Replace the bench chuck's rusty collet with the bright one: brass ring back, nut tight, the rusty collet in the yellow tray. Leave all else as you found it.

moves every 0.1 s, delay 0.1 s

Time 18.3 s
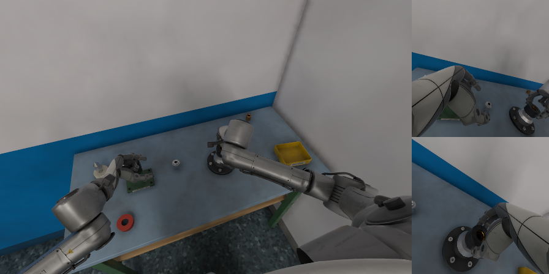C548 R519656376501600500481500598046t514520634i526582635m506582635r489544568e597621305 L452635340570559540550501413037t513486634i516412635m507453580r489457571e377620228 E480548

R500499500500446500500t502526494i498487498m500487497r500500497
R500499499499443500500t501523495i498489498m501489497r500500497
R500499499499442501500t501521496i499491499m501491498r500501497
R501499500499444501500t501518497i499492499m501492499r500501497
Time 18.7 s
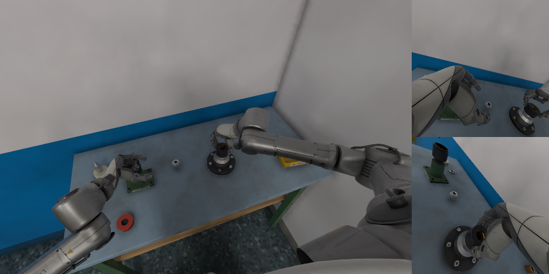C548 R519656376502600500417502556046t513519634i525581635m506581635r489544564e612601314 L451635341570559540550501413037t513486634i516412635m507453580r489457571e377620228 E480548

R502499500499447501500t501517497i499493499m500493499r500501497
R501499500499447501500t500516498i499493499m500493499r500501498e475476533
R500499500499444501500t500515498i499493499
R500499500499442500500t500515498i499492499r500502499
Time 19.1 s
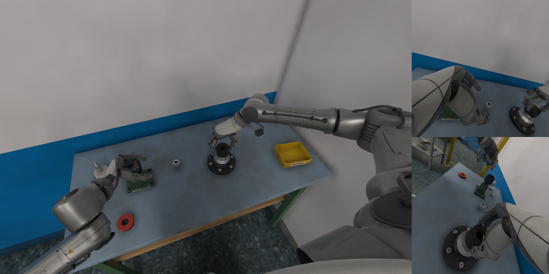C548 R520656376501600501402501482047t513519634i526582635m507582635r489545561e610582329 L452635341570559541550501413037t513486634i516412635m507453580r489457571e377620228 E480548

R499499500499441499500t500515497m500492498
R499499499499442499500t500515497
R499499499499442499500t500515498
R499499499499444499500t500515498
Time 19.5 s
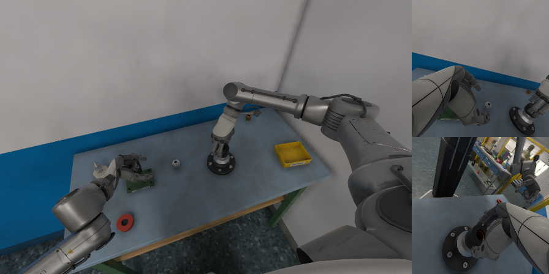C548 R519656376499600501446500416047t513519634i526582635m507582635r489547560e592582339 L452635340570559540550500413037t513486634i516412635m507453580r489457571e377620227 E480548

R499499499500449498500t500516497e454495517
R499499499500459498500t500508499i499496499m500496499
R500499499500470498500t500500499i500501500m500500501e475494508
R500499499500487499500t500499500m500501500e485491507
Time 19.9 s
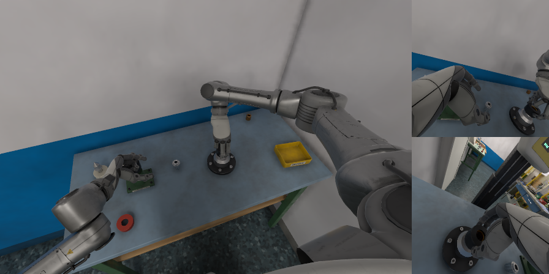C548 R520656376500600500509500400048t513519634i526583635m507583635r489547560e576581346 L452635340570559540550500413037t513486634i516412635m507453580r489457571e377620227 E480548

R500499499500505499500
R500499499500522500500t500499500i500501500m500501499e509496499
R500499498500536500500t500499500i500501500m500501500
R501499499500546500500t499496500i500505500m500504500
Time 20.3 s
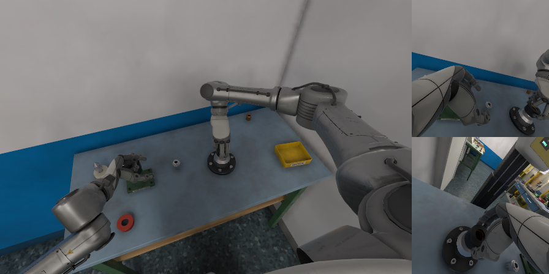C548 R519656376501600500495500400051t513517634i526584635m507584635r489547560e576578347 L452635340570559540550500413037t513486634i516412635m507453580r489457571e377620227 E480548

R502499499500553501500i500504500
R502499499501556501500i500502500r500499502
R501499498501557501500r500497506
R501499499501558501500i499500500r500497507
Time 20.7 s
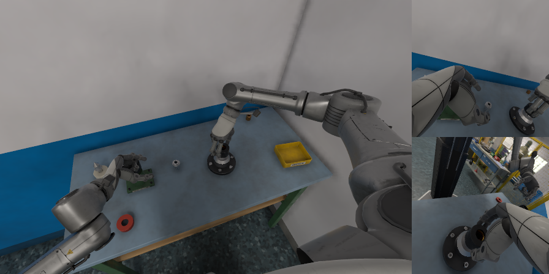C548 R519656376502600500428502431058t512513634i526588635m507588635r489546561e592579340 L452635340570559540550500413037t513486634i516412635m507453580r489457571e377620227 E480548

R501499499501558501500t500501500r500498507
R500499499501555502500r500499505
R498499497501552502500r500500503e529523467
R497498496501551502500e517556456
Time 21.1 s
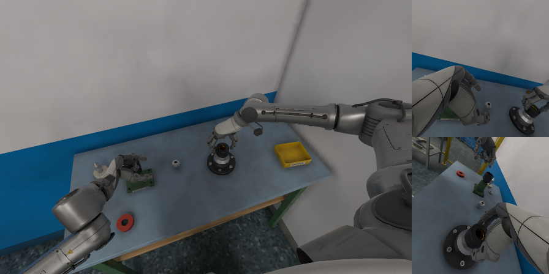C548 R520656376502600499400502505058t513514634i525588635m507588635r489543570e610578330 L451635340570559540550500413037t513486634i516412635m507453580r489457571e377620227 E480548

R499499497502554501500r500500501e504570452
R501499499503557501500
R500499499503558500500
R499499499502556500500t500503500i500497500m500497500
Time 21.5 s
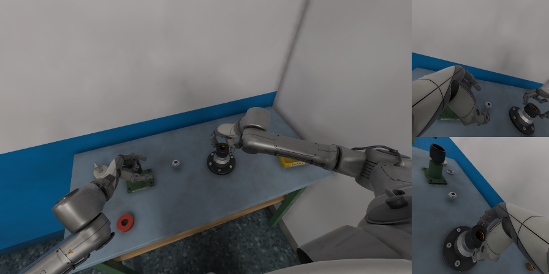C548 R519656376500600498440501580058t513514634i525588635m507588635r489543571e609608310 L451635340570559540550501413037t513486634i516412635m507453580r489457571e377620228 E480548

R499499500502552499500t501505500i500495500m500495500
R499499499502544499500i500495500m500495500
R499499498501533499500t500499500i500495500m500495500
R500499498501522498500t500502500i500499500m500499500
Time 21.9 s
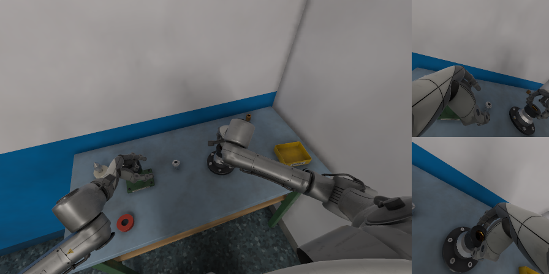C548 R519656376499600500499500600050t513516634i525583636m507583636r489543571e594624304 L452635341570559540550500413037t513486634i516412635m507453580r489457571e377620228 E480548

R501500499500511498500t501513498i500495499m500495498r500500498
Rt502525495i499490498m500490497r500500497
R501499499t502530493i499487498m499486496r500500497
Rt502528494r500500497
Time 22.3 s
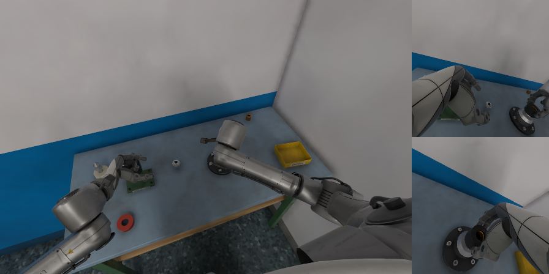C548 R519656376500600499509501600047t513519634i526582635m507582635r489543568e590626304 L452635340570559540550500413037t513486634i516412635m507453580r489457571e377620228 E480548

Rt502528494i498486498m499485497r500500497
Rt502526495i498487498m500486497r500500497
Rt502523495i499489498m500488497r500500497
R501499500t501520496i499491498m500490497r500501497
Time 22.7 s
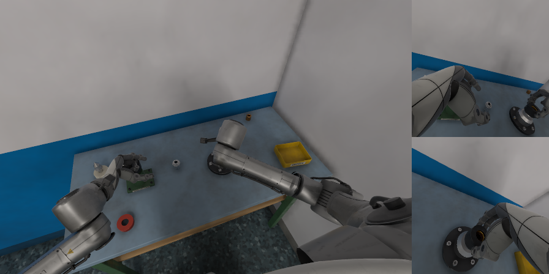C548 R519656376500600500509500600047t513519634i526581635m506582635r489543565e590626304 L452635340570559540550500413037t513486634i516412635m507453580r489457571e377620228 E480548

Rt501518497i499492499m500492498r500501497
Rt501516497i499493499
Rt501516497i499494499m500493498r500501498
Rt501515498
R501499499501493500500t501517497r500502499
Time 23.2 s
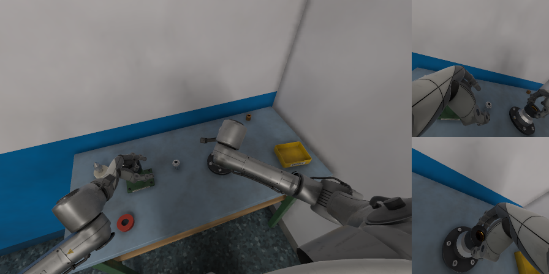C548 R519656376500600500509500600047t513518634i526581635m507582635r489545561e590626304 L452635340570559540550500413037t513486634i516412635m507453580r489457571e377620228 E480548

R501499499500485500500t501519497i499493499m500492498
R501499499500473500500t501520497e530480506
R501499500500461500500t501520497i499492499m500491498
R501499500500452501500t501520497
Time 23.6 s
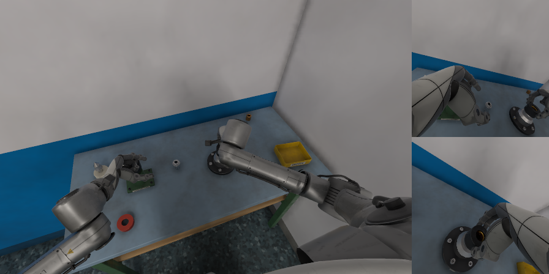C548 R519656376501600500488500599047t513518634i526581635m507581635r489547560e597622305 L452635340570559540550500413037t513486634i516412635m507453580r489457571e377620228 E480548

R501499499499446501500t501520497
R500499499499443501500t501519497m500492498
R501499499499442501500t501518497
R501499500499444501500t501518497i499493499
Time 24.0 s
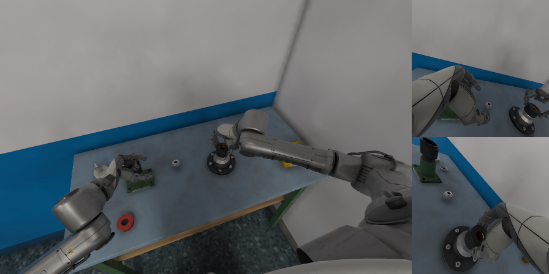C548 R519656376502600500417502556047t513518634i526581635m507581635r489547560e613595318 L451635341570559540550501413037t513486634i516412635m507453580r489457571e377620228 E480548

R502500500499447501500t501517497e489457537
R502499500499447501500t501517497
R501499500498445500500t501517497
R500499500498443500500t501517497i499490499m500490498
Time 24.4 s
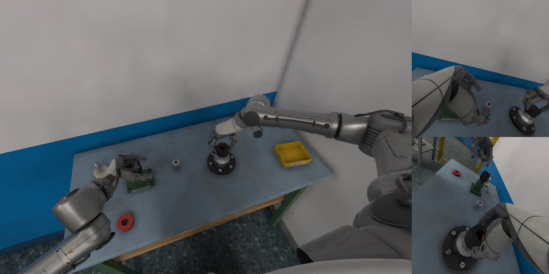C548 R520655376501600501400501492047t513519634i526582635m507582635r489547560e610583328 L452635341570559541550501413037t513486634i516412635m507453580r489457571e377620228 E480548

R500499500499442500500t501518497i499490498
R500499499499441500500t501518497
R500499499499442499500t501517497
R500499499500445498500t501517497
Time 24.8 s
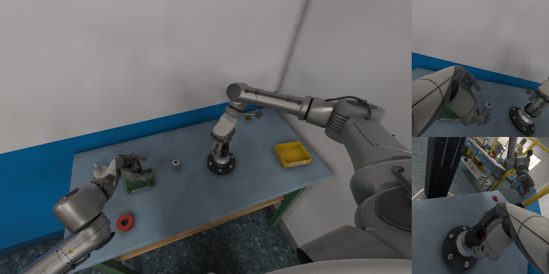C548 R519655376499600501438500421047t514520634i526582635m507583635r489547560e592583339 L452635340570559540550501413037t513486634i516412635m507453580r489457571e377620228 E480548

R500499499500450498500t501517497e455494516
R500499499500459498500t500508499i500495500m500495499
R500499499500470498500t500501500i500501500m500500501
R501499499500487499500t500499500m500501500e487489507
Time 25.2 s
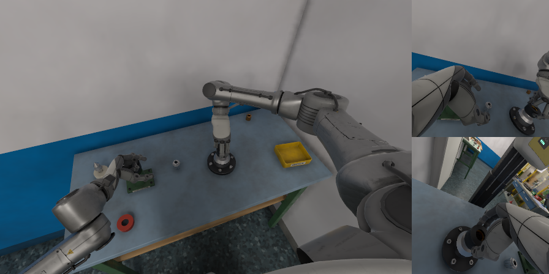C548 R520656376499600500504500400047t513519634i526583635m507583636r489547560e576582346 L452635340570559540550500413037t513486634i516412635m507453580r489457571e378620227 E480548

R501499499500505499500i500501500
R501499499500523500500t500499500i500501500m500501499
R501499499500536500500i500501500m500501500
R501499499500546500500t499496500i500504500m500504500
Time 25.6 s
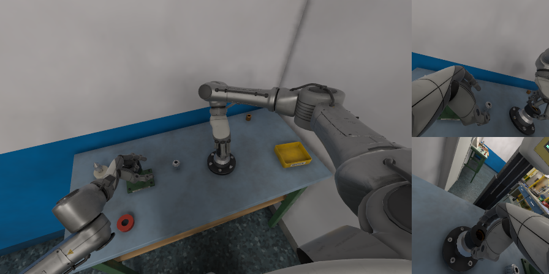C548 R520656376500600500502500400051t513517634i526585635m507585636r489547560e576579346 L452635340570559540550500413037t513486634i516412635m507453580r489457571e378620227 E480548

R501499499500553500500
R501499499501557501500i500502500m500502500r500499503
R501499498501558501500r500499506
R501499498501558502500r500499506e549498474
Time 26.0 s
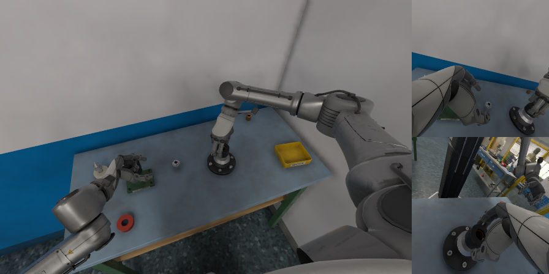C548 R519656376502600500436501424058t513514634i526588635m507588636r489546561e592581340 L452635340570559540550500413037t513486634i516412635m507453580r489457571e377620227 E480548

R501499499501558502500r500499506
R500499499501556502500t500501500r500498505
R498499497501552502500e528522468
R497498496501551502500e516555456
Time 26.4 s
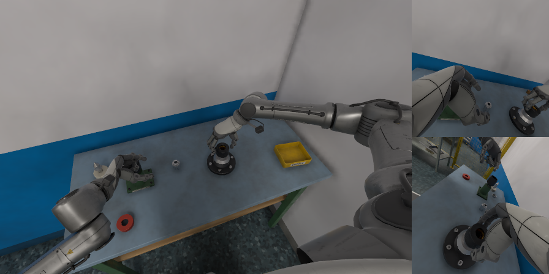C548 R520656377503600499400503496059t513514634i526588635m507588636r489544569e610579330 L451635340570559540550500413037t513486634i516412635m507453580r489457571e377620227 E480548

R499499497502554502500r500500501e503570452
R501499499502557501500
R500499499502558500500
R499499499502557500500t500503500i500497500m500497500
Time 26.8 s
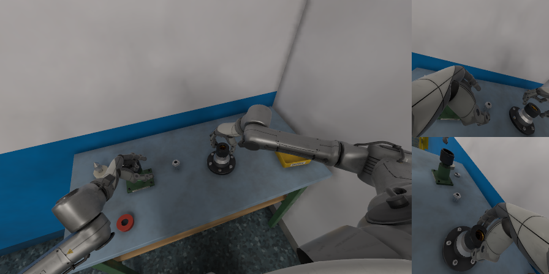C548 R519655376500600498425501566058t513514634i526588635m507588636r489543571e612602313 L451635340570559540550500413037t513486634i516412635m507453580r489457571e377620228 E480548

R499499499502552499500t501505500i500495500m500494500
R499499499502544499500i500495500
R499499498501533499500t500499500i500495500m500495500
R499499498501519499500t500505499i500498499m500498499
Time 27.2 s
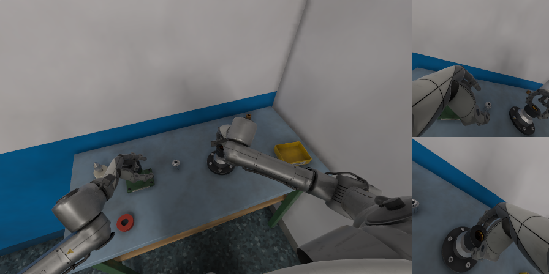C548 R520655376499600499489501599051t513516634i526584635m507583636r489544571e596622304 L451635341570559540550500413037t513486634i516412635m507453580r489457571e377620228 E480548

R500499499500500498500t501516498i499494499m499493498r500500497
R501499499500483499500t502527494i498489498m499488496
R501499500500468500500t502529493i498487498m499486496r500500497
R501499500500456500500t502529493i499486498m500485496r500500497
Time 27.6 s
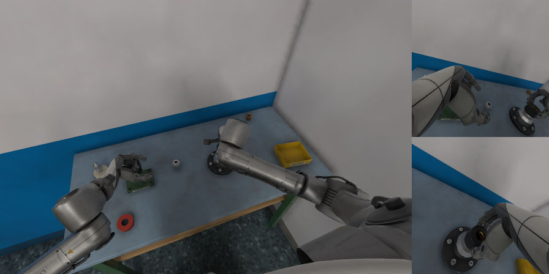C548 R519655376500600499488501599046t513519634i525581635m506581635r489544569e598621305 L452635340570559540550500413037t513486634i516412635m507453580r489457571e377620228 E480548

R501499500500448500500t502527494i499487498m500487496r500500497e545452519
R501499500500444501500t501525495i499488498m500488497r500500497
R501499499499443501500t501522496i499491499m500490498r500501497
R501499500499443501500t500519497i499492499m500491498r500501497
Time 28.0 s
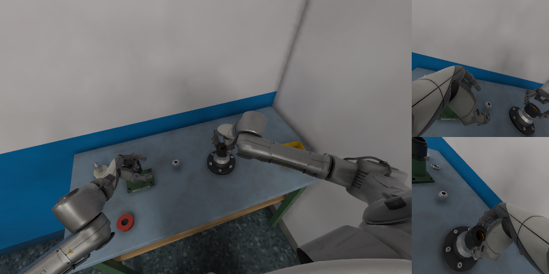C548 R519656376502600500431501572046t513519634i526580635m506581635r489544565e610606311 L451635341570559540550501413037t513486634i516412635m507453580r489457571e377620228 E480548

R502500500499444501500t500517497i499493499m501492498r500501497e496449539
R502499501499445501500t500515498i499494499m501493499
R501499501499444501500t500514498r500501498
R500499500498443501500t499514498i499492499m500491498
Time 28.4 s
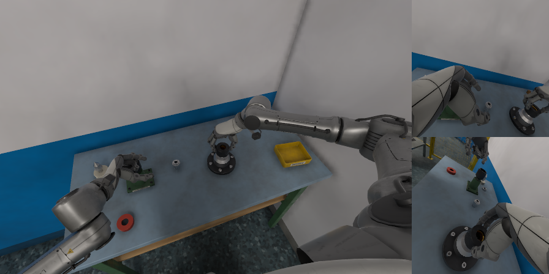C548 R519655376501600501400501500047t513519634i526582635m507582635r489545562e611585327 L451635341570559541550501413037t513486634i516412635m507453580r489457571e377620228 E480548

R500499500498442500500t499514498i499491499r499502499
R500499500499442499500t499514498
R500499500500442499500t499514498
R500499499500444499500t499514498
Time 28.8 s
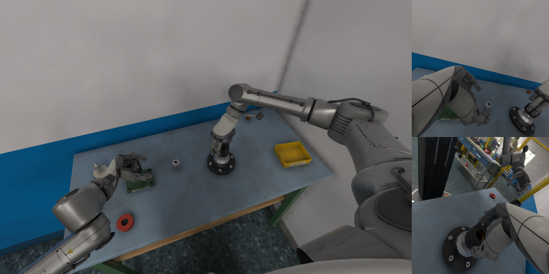C548 R519655376500600501440500420047t513520634i527582635m507582636r488547560e589583340 L452635340570559540550500413037t513486634i516412635m507453580r489457571e377620228 E480548

R500499499499448499500t499514498
R500499500499455498500t499509498i499495499m500494498e460495513
R500499500500466498500t500502500i500499500m500499500e470489512
R500499499500479499500t500499500i500501500m500501500e482486509
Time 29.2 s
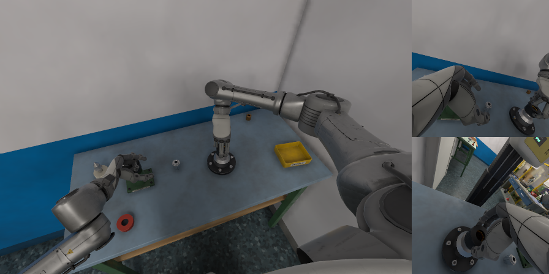C548 R520655376499600500500500400047t513519634i526582635m507582636r488547560e577582345 L452635340570559540550500413037t513486634i516412635m507453580r489457571e377620227 E480548

R500499499500498499500
R500499499500516500500i500501500m500501500
R501499499500531500500t500499500i500501500m500501500
R501499499500542500500t499497500i500503500m500504500
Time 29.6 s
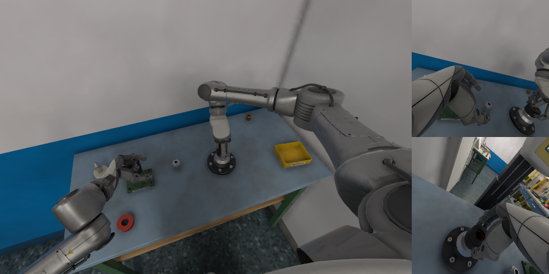C548 R520655376500600500501500400051t513518634i527584636m507585636r488547560e578580346 L452635340570559540550500413037t513486634i516412635m507453580r489457571e377620227 E480548

R501499499501551500500t499495500i500504500r500498504
R501499499501555501500t500497500i499503500r501497507
R501499499500557501500i499501500r501497507
R501499499500558501500r500499506
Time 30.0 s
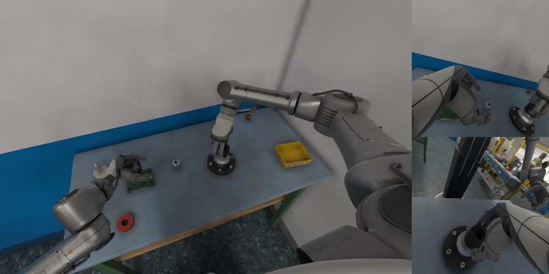C548 R519655376502600500442501419058t513514634i526588636m507588636r489545564e590581341 L452635340570559540550500413037t513486634i516412635m507453580r489457571e377620227 E480548

R501499498501558501500e546496474
R501499498502557501500r500500503
R499499497501554502500e533513469
R497499496501552503500e520547458
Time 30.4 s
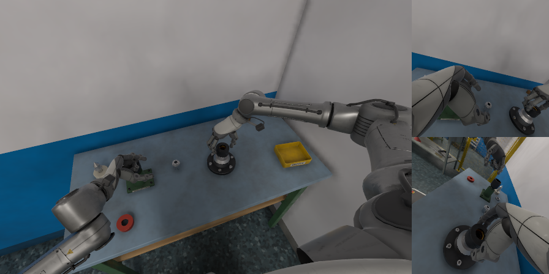C548 R520655376503600499401503488058t513514634i526588636m507588636r489544570e608580330 L451635340570559540550500413037t513486634i516412635m507453580r489457571e377620227 E480548

R498499497502554502500e506568451
R500499499502557501500
R500499499502558500500
R499499499502557500500t500502500i500498500m500498500
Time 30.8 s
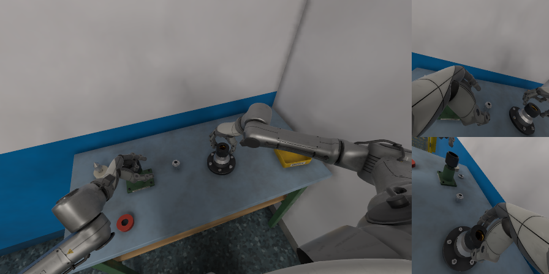C548 R519655376501600498421502561058t513514634i526588636m507588636r489544571e612601313 L451635340570559540550500413037t513486634i516412635m507453580r489457571e377620228 E480548

R499500499502554499500t501505500i500495500m500494500
R499499499502548499500i500495500
R499499499502536498500t501504500i500495500m500494500
R499499499501525498500i500499500m500499500
